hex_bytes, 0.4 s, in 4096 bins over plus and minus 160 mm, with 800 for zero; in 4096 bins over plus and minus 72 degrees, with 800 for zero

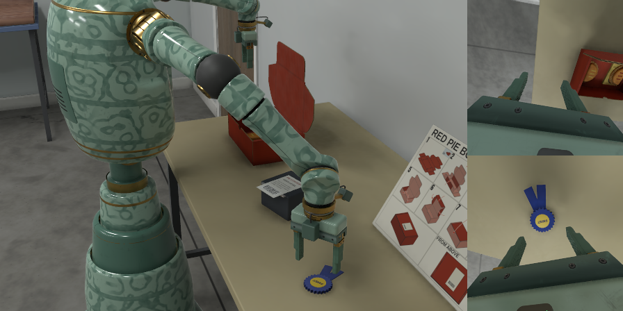R 165 780 1102, 1 100 0, 81 -1 -59, 81. L 35 640 2156, -1 100 1, 20 1 -98, 67. Base. Camera 1638, -1 43 90, 100 2 0

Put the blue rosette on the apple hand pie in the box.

8857CDA4380D7FD7F24AA800800800800800800643800800800
